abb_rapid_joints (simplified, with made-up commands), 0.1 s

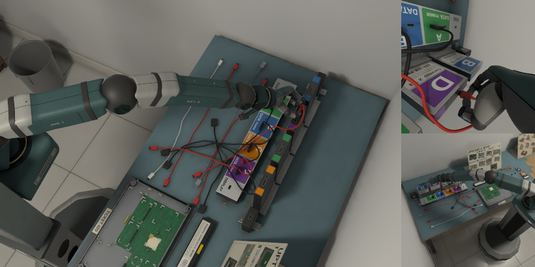R joints 55 81 41 -1 -77, 529 -710 168, -12 -84 -53, 99 -5 -15, 1, tips 18 37 106, 18 60 107, 7 45 63. Torso joints 769. Base. Camera -197 -756 1431, 39 23 -89, 37 -93 -7
MoveAbsJ [54.6,81.4,40.6,-1.0,-76.8], v10, fine, tool0;
g_MoveTo 1.0;
Set_thumb [17.9,36.5,105.5];
Set_index [18.1,60.2,107.1];
Set_middle [6.7,44.9,63.1];
Set_torso [768.5];
Set_base [0.0,0.0,0.0];

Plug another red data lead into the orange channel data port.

MoveAbsJ [54.7,81.0,41.6,-1.6,-76.9], v40, fine, tool0;
g_MoveTo 0.0;
Set_thumb [18.0,43.0,102.6];
Set_index [19.1,53.9,104.1];
Set_middle [6.7,44.9,63.0];
Set_base [0.1,0.0,0.0];
